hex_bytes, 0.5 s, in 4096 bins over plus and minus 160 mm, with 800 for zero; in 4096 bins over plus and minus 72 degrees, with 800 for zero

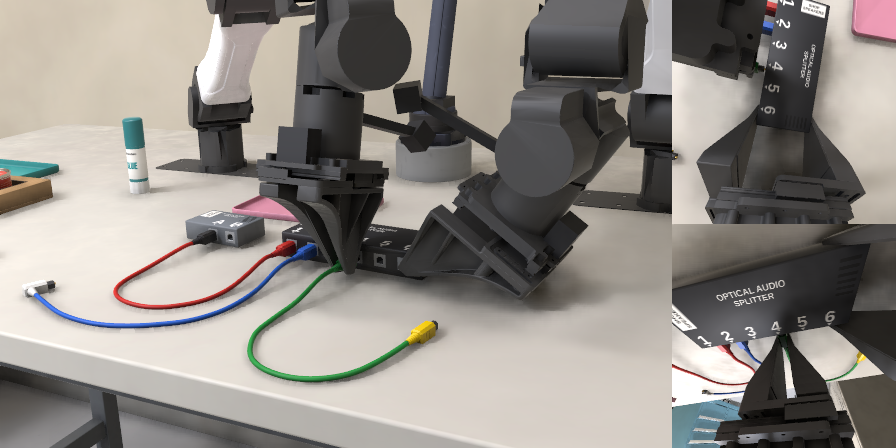R -2 238 672, -12 98 -19, 84 0 -54, 9. L 71 239 687, -48 82 31, 54 -1 84, 60. Camera 256, -1 29 96, 100 4 0

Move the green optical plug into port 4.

81F7F07FD7F57F9800FFF800800800800800800575
